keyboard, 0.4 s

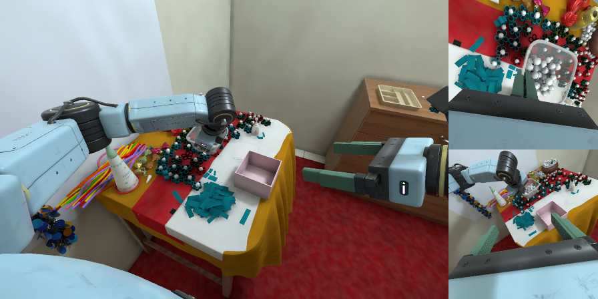R 181 240 230, -63 49 60, 74 13 66, 110. L -67 420 468, -28 90 34, 34 -24 91, 2. Camera 585, 0 68 73, 100 0 0

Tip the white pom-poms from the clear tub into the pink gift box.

L> d78 r10 s49 k5 q1 l2 x2
